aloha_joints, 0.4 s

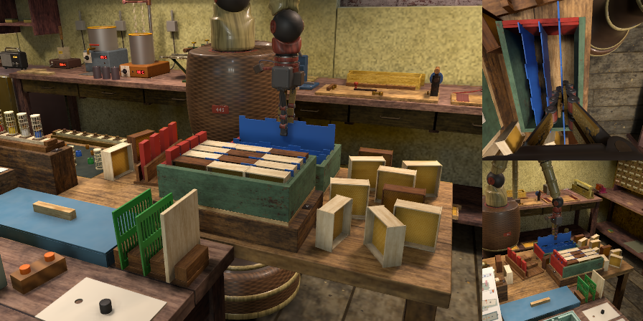R joints -34 18 43 95 0 23 -47, 440 273 866, 0 0 -100, -99 15 0, 1. Torso joints 297. Base. Camera 1604 481 1211, -90 -26 -35, -27 96 -2
[-0.587, 0.320, 0.755, 1.663, -0.003, 0.401, -0.827, 0.01, 0.297, 0.000, 0.000, 0.000]

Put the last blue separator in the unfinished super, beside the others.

[-0.585, 0.372, 0.774, 1.632, -0.003, 0.363, -0.830, 0.00, 0.297, 0.000, 0.000, 0.000]
